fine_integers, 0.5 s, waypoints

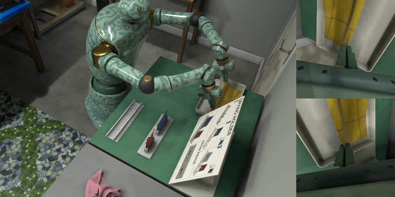R 755 -104 66, 41 1 -91, 91 1 41, 2. L 752 131 66, 42 1 -91, -91 -4 -42, 2. Base. Camera 813 -1027 1042, -29 60 -75, 87 49 6
75486,-10425,6570,19779,19980,4349,242,75195,13057,6625,-20195,19422,-4312,229,0,0,0

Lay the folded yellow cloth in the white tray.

72178,-10408,3280,20663,20842,2969,0,71876,12833,3159,-21061,20322,-2959,34,21,5,0
